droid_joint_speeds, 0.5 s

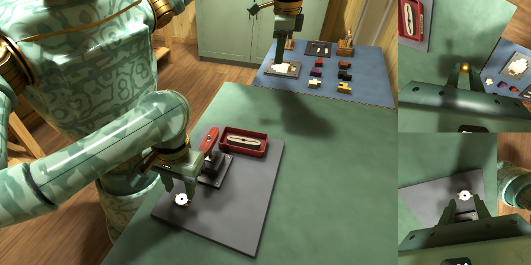R joints 87 34 -77 107 -141 122 106, 474 -130 924, 0 0 -100, -97 -23 0, 42. L joints 140 57 -123 104 143 -104 93, 481 325 1047, 1 0 -100, -35 94 0, 23. Torso joints 273. Base. Camera 715 -331 1368, -48 56 -67, 79 60 -6

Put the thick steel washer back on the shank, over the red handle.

[-0.09, 0.00, -0.02, -0.01, -0.04, -0.08, 0.03, 0.62, 0.00, 0.00, 0.00, 0.00, 0.00, 0.00, 0.00, 1.00, 0.000, 0.000, 0.000, 0.000]
